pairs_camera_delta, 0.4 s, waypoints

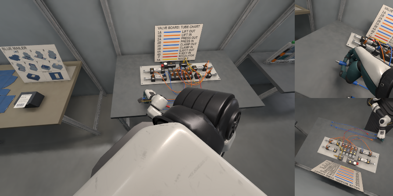R -23 9 742, -33 41 85, -10 -91 41, 2, tips 18 34 106, 19 58 107, 7 44 64, -10 42 57, -22 41 52. Base. Head -45 60. Camera 695, 0 -50 -87

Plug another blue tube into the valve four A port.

position x=+44 y=-39 z=-22 rotation rx=+8.7 ry=+9.7 rz=-11.5 grip=-2 thumb thumb_x=+1 thumb_y=+6 thumb_z=-3 index index_x=+1 index_y=-6 index_z=-3 middle middle_x=+0 middle_y=+1 middle_z=-1 ring ring_x=-1 ring_y=+2 ring_z=-2 little little_x=+0 little_y=+1 little_z=-1 | base forward=+0 left=+0 turn_left=+0.0
